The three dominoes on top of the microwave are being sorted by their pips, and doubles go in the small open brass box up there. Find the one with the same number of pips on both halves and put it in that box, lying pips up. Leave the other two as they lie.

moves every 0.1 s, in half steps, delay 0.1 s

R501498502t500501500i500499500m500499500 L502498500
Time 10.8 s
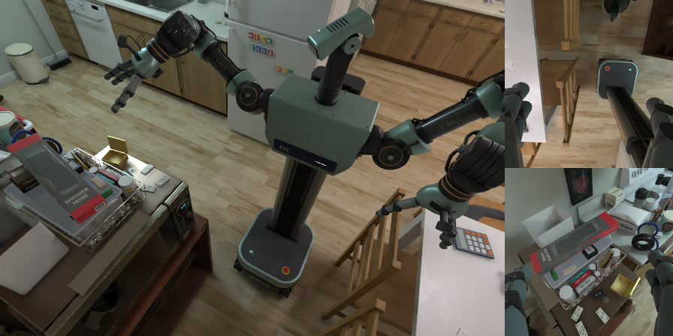C550 R423608400425557467462503592126t500425646i512574647m488574647e464606492 L614638322500600500412500547126t500575645i512426647m488426647e669571378

R501500502502500499500t500509500i500491500m500491500
R500506502505498497500t500512500i500488500m500488500
R499514504512494495500t500511500i500489500m500489500
R495524505519490490500t500508499i500490499m500490499 L501500502
R492532506526488486500t500506500i500489500m500489500
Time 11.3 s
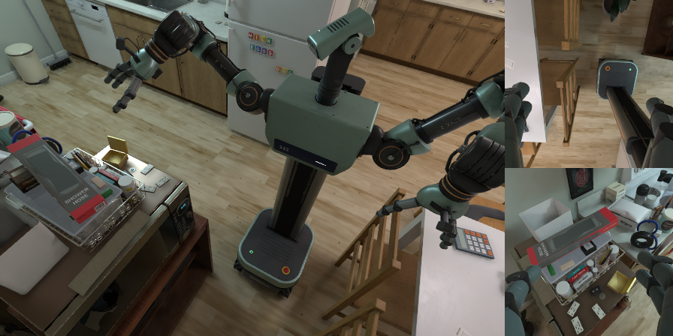C550 R422612401429563469458497591104t500439646i512559647m488559647e462607491 L614638322500600500412500547126t500575645i512426647m488426647e669571378

R494536507529486482500t500506500i500489500m500489500
R498534508529486482500t500506500i500488500m500488500
R500534508529484482500t500507500i500489500m500489500
R500534510527482480500t500508500i500489500m500489500
R500534510525480479500t500508500i500488500m500488500
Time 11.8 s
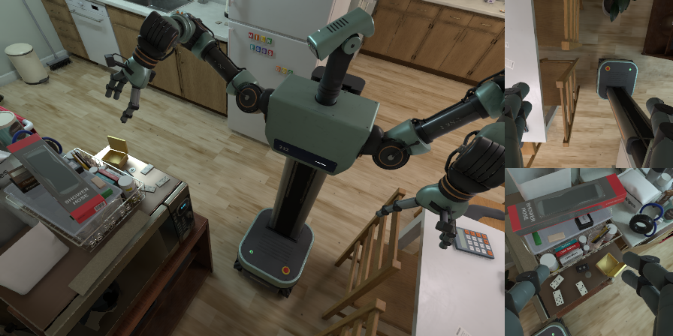C550 R421622403445581480444483581077t500448646i512543647m488543647e462604488 L614638322500600500412500548126t500575645i512426647m488426647e669571378

R500534508523480479500t500509500i500488500m500488500
R502534509522480478500t500509500i500488500m500488500
R504532507520478476500t500509500i500495500m500495500
R506532508518478476500t500511500i500494500m500494500
R506532508518478476500t500512500
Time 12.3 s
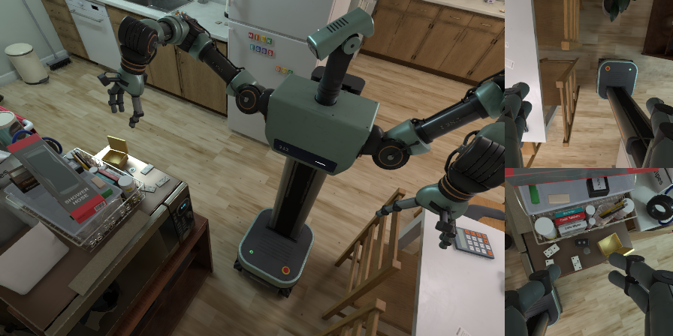C550 R422632405468594488425482564050t500462646i512529647m488529647e459603485 L614638322500600500412500548126t500575645i512426647m488426647e669571378

R506534508516478475500t500501500i500498500m500498500
R504532507514480475500t500507498i500493498m500493498
R503532505512484474500t500505500i500499500m500499500
R503528505509490480500t500508499i500495499m500495499
R503522503506494485500t500513497i500492498m500492498
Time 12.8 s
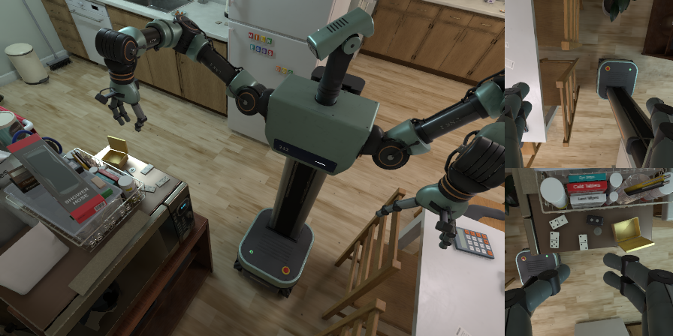C550 R423641406491600497413494549035t500472645i512524646m488524646e456603480 L614638322500600500412500548126t500575645i512426647m488426647e669571378

R501512502t500501500i500502500m500502500
R501502502500500498500t500497501
hold
hold
hold
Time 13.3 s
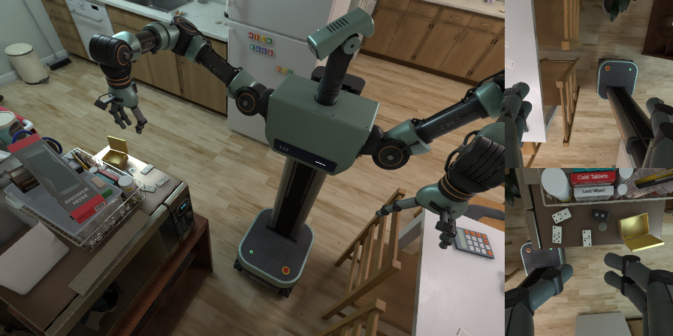C550 R423643406495600498412497548036t500473645i512526646m488526646e456603479 L614638322500600500412500548126t500575645i512426647m488426647e669571379

hold
hold
R503496503
hold
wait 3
R503500503 L501502502
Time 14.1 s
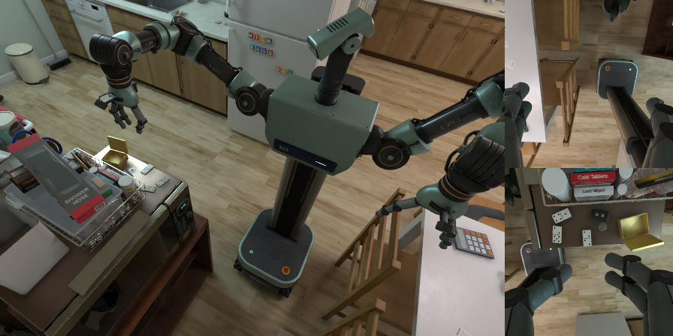C550 R423643406495600498412497548036t500473645i512526646m488526646e456603479 L614638322500600500412500548126t500575645i512426647m488426647e669571378

R503510503e500510500 L501510502e500512500
R501522502e502522499 L503522503e500526500
R502534500e502532499 L504534501e500538500
R504544501e498546500 L504544501e502544499
R503552503e493560503 L502554500e506548493
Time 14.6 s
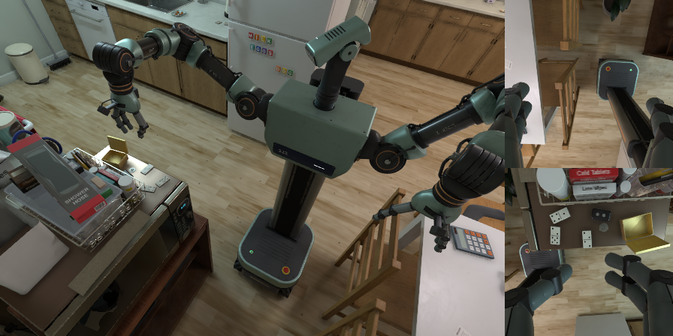C550 R424651406495600498412497548036t500473645i512526646m488526646e455611479 L614646322500600500412500548126t500575645i512426647m488426647e670578378

R501550502e494556501 L501552502e505548495
R501544502e500544500 L501544502e502544499
R503542503e500544500 L503544503e502544500
R503538503e502540500 L503540503e500542502
R504538501e502538499 L502538500e498542501
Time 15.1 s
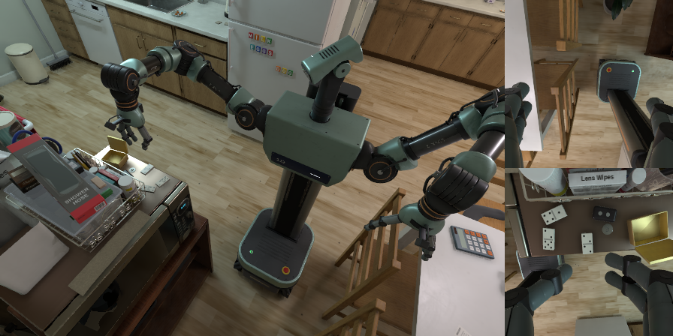C550 R423664407495600498412497548036t500473645i512526646m488526646e455625480 L614659322500600500412500548126t500575645i512426647m488426647e670591378

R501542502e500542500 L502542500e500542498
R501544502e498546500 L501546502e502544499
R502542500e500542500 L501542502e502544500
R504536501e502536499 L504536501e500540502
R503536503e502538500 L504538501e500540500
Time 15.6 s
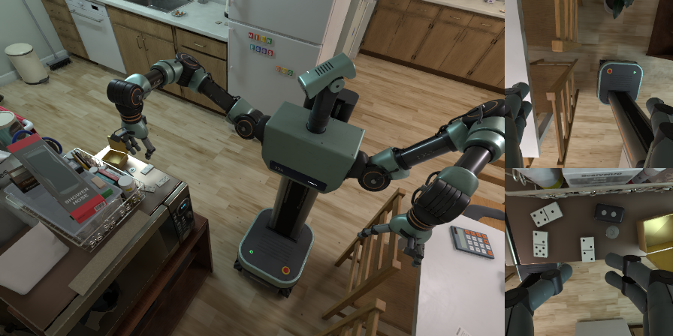C550 R423675406495600498413497548036t500473645i512526646m488526646e455636480 L614670322500600500412500547126t500575645i512426647m488426647e670602377

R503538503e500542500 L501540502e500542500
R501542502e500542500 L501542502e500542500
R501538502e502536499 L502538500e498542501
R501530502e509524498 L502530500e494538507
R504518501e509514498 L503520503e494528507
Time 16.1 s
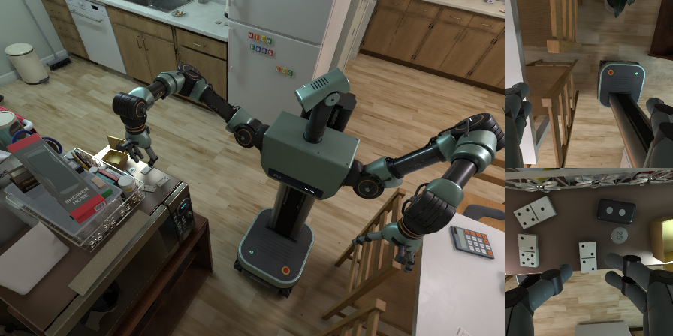C550 R423686407495600498412497548036t500473645i512526646m488526646e455646479 L614681322500600500412500548126t500575645i512426647m488426647e669613378

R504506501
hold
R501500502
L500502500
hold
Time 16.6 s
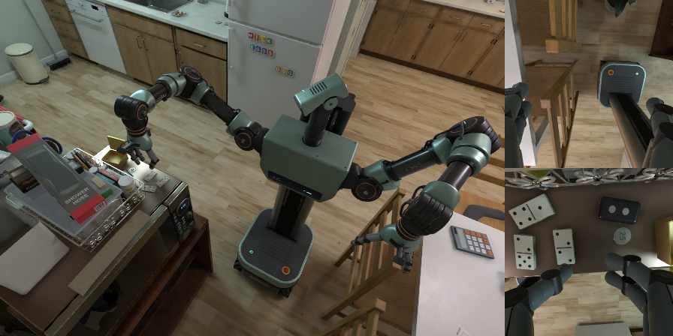C550 R424687407495600498412497548036t500473645i512526646m488526646e456647480 L614682322500600500412500547126t500575645i512426647m488426647e669615379

R502498499
R510500484502500499500
R518502469505500497500
R523504462503500495500
R521508464503502497500
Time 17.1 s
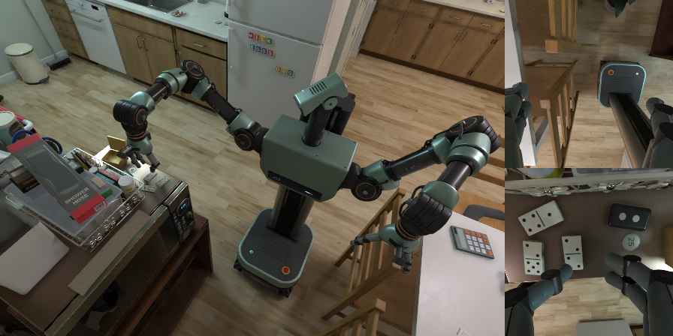C550 R426688401498600501412498548036t500473645i512526646m488526646e460635473 L614682322500600500412500548126t500575645i512426647m488426647e669615379

R513506480
hold
hold
hold
hold
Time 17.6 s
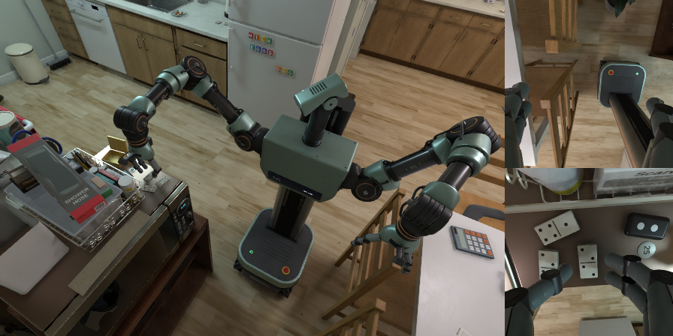C550 R428689399498600501413498549036t500473645i512526646m488526646e461632471 L614682322500600500412500547126t500575645i512426647m488426647e669615379

hold
R502504500
R501512502
R501518502
R500520502
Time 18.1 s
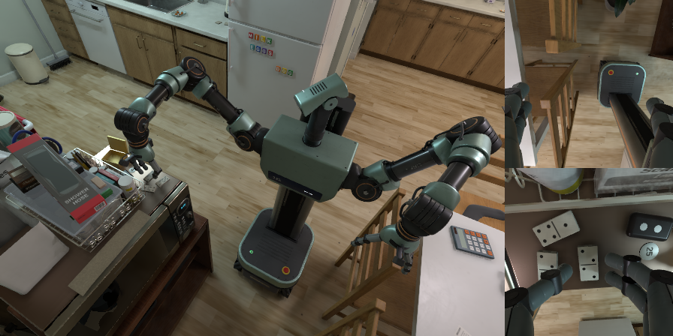C550 R428691398498600501413498549036t500473645i512526646m488526646e460634471 L614682322500600500412500547126t500575645i512426647m488426647e669615379

R501518502
R502512500
R502506500
hold
hold
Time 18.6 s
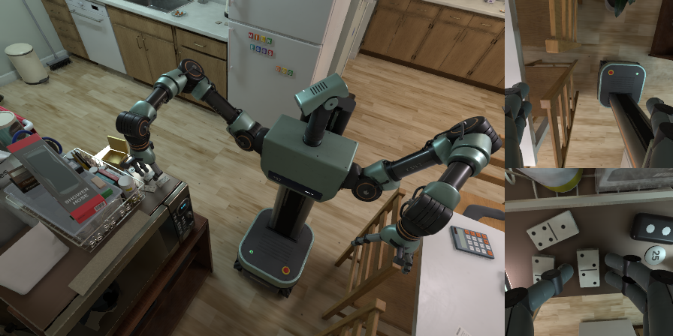C550 R428693398498600501413498549035t500474645i512526646m488526646e458636472 L614682322500600500412500548126t500575645i512426647m488426647e669615378

Rt500498501
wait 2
Rt500503501i500496501m500496501
Ri500496500m500496500
R500504502t500504500i500495500m500495500
Rt500505500i500495500m500495500
Rt500505500i500495500m500495500
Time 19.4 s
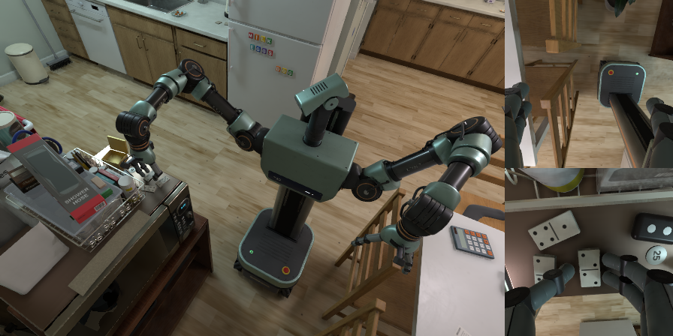C550 R428693398499600501413498549029t500475645i512522647m488522647e458636472 L614682322500600500412500547126t500575645i512426647m488426647e669615378

Ri500495500m500495500
Rt500505500i500495500m500495500
Rt500505500i500495500m500495500
R499504504t500501500i500499500m500499500
Rt500502499i500499499m500499499
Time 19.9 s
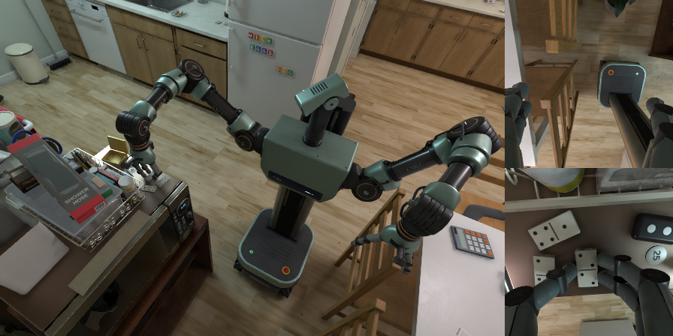C550 R428693398498600501413498549021t500478646i512516647m488516647e458636472 L614682322500600500412500547126t500575645i512426647m488426647e669615379

hold
Rt500503499i500498499m500498499
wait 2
R500494502
R500484502
R497468505498498508500
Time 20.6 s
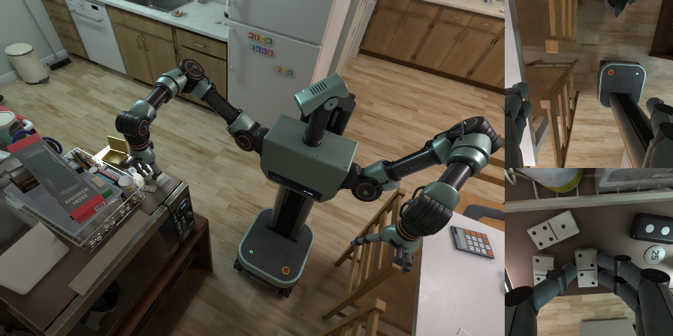C550 R427692398498600501413498549021t500479645i512517646m488517646e459635471 L614682322500600500412500548126t500575645i512426647m488426647e669615379

R492456508494498517500
R475452519492494527500
R454458528491490531500
R436470534492488527500
R428484536496486518500
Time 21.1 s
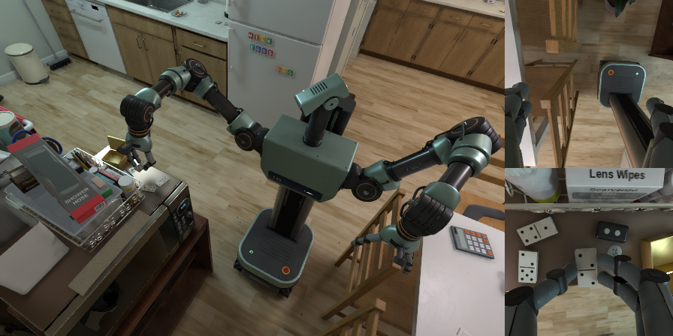C550 R418681403477597493412482544021t500479645i512517646m488517646e458643480 L614682322500600500412500547126t500575645i512426647m488426647e669615378

R425492538503486505500
R423494539507486496500
R425498538510486484500
R430504535510488476500
R445508526510494476500
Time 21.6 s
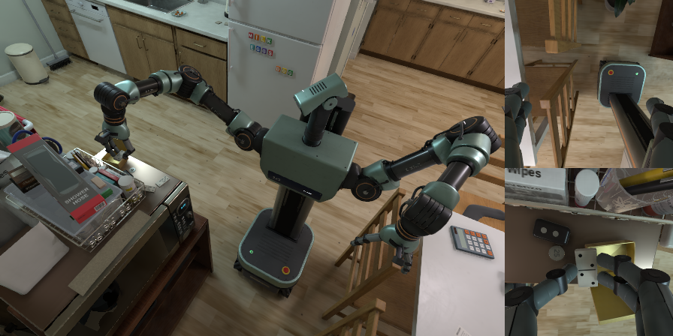C550 R397681414487599496406489531021t500479645i512517646m488517646e455642474 L614682322500600500412500548126t500575645i512426647m488426647e669615378

R459512519509496480500
R477512511505498487500
R490510506502500492500
R499506504501500496500
R501502502
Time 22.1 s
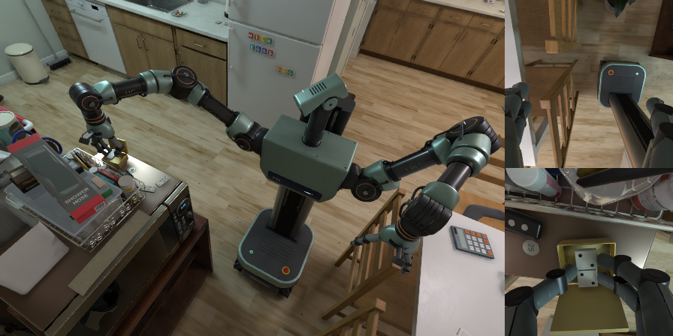C550 R391685416500600500404500529021t500479645i512517646m488517646e454639464 L614682322500600500412500547126t500575645i512426647m488426647e669615379

hold
hold
R502500500500502500500
R504502501
R504504499
R504506499
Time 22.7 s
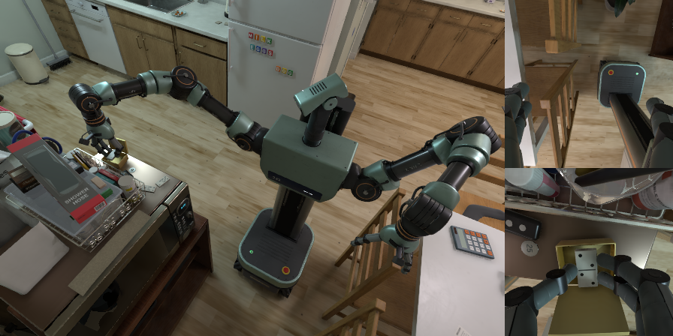C550 R391686416500600500405500530021t500479645i512517646m488517646e453639464 L614682322500600500412500548126t500575645i512426647m488426647e669615379

R502508500500502498500
R501508502
R501508502500500500500
R504508501t500501500
R504506501t500502501i500498501m500498501
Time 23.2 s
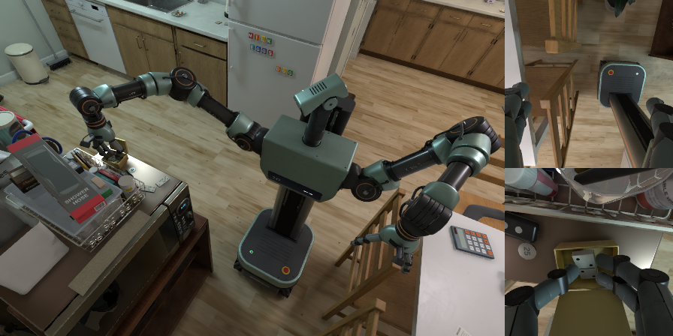C550 R391689416501600500405500530017t500481645i512515646m488515646e453641465 L614682322500600500412500547126t500575645i512426647m488426647e669615379

R503506503t500503501i500496501m500496501
Rt500504500
R502500500t500505500i500494500m500494500
R502498500t500505500i500494500m500494500
Rt500505500i500494499m500494499
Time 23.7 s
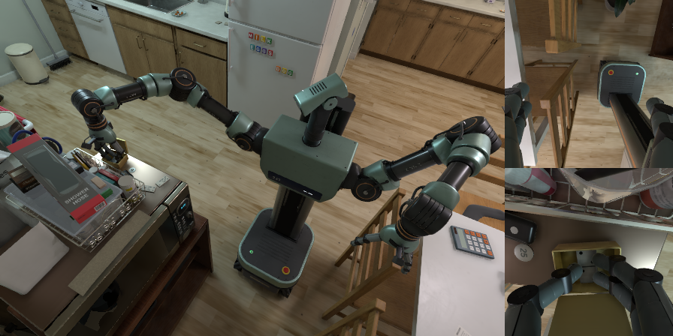C550 R391690416500600500405500530007t500486645i512510647m488510647e452641466 L614682322500600500412500547126t500575645i512426647m488426647e669615379

Rt500505500i500495499m500495499
R504494501t500494500i500510500m500510500
R504486501t500484500i500518500m500518500
R501470502t500477500i500521500m500521500
R501452502t500474500i500523501m500523501
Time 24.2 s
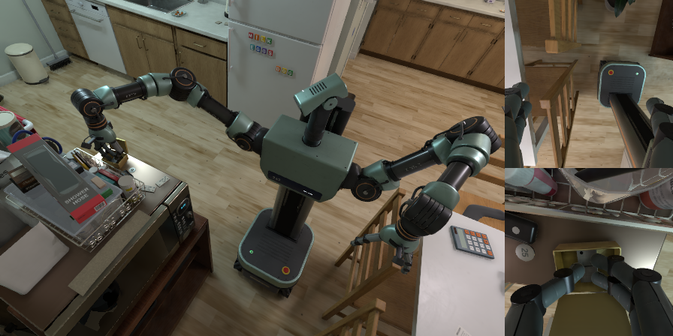C550 R391688416501600500405500530020t500480646i512517647m488517647e453640465 L614682322500600500412500548126t500575645i512426647m488426647e669615379

R504436501t500475500i500526500m500526500
R506426501i500522500m500522500
R508420502498500508500i500514499m500514499
R514422503495500519500
R523426507494500527500
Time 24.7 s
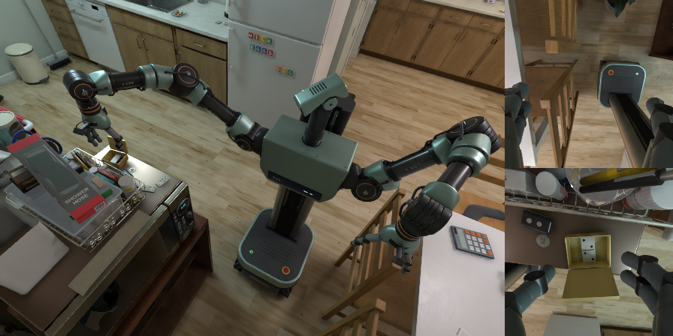C550 R392671416497600499405497530078t500452646i512547647m488547647e458631462 L614682322500600500412500548126t500575645i512426647m488426647e669615379

R537436511492500533500
R548452513492500533500
R558466514492500533500
R563476513493500531500
R561484512494500527500
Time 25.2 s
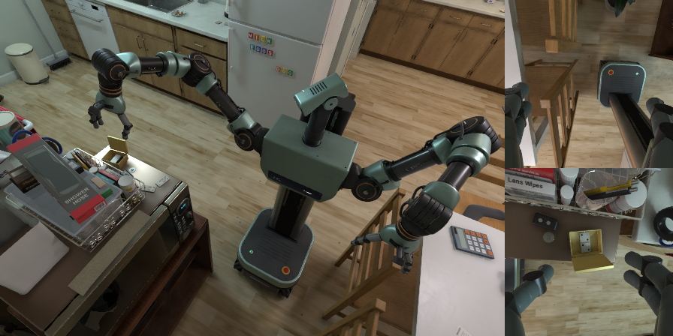C550 R403657419466594493410470531080t500451646i512548647m488548647e466636483 L614682322500600500412500548126t500575645i512426647m488426647e669615378

R553490512497500520500
R539494509499500512500
R521496505499500506500
R510498502
hold
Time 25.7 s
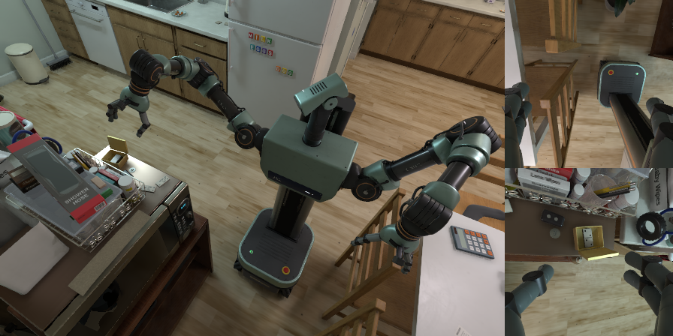C550 R412655420453588490415458532080t500451646i512548647m488548647e465644490 L614682322500600500412500547126t500575645i512426647m488426647e669615378

hold
hold
hold
hold
hold
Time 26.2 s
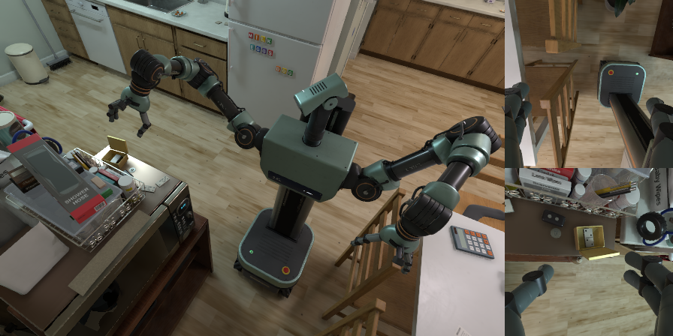C550 R412655420454588490415459532080t500451646i512548647m488548647e465643490 L614682322500600500412500548126t500575645i512426647m488426647e669615379

hold
hold
hold
hold
hold
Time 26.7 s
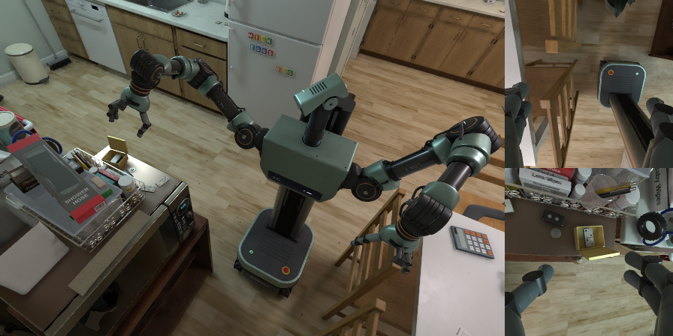C550 R412655420454588490415459532080t500451646i512548647m488548647e465643490 L614682322500600500412500548126t500575645i512426647m488426647e669615379

done
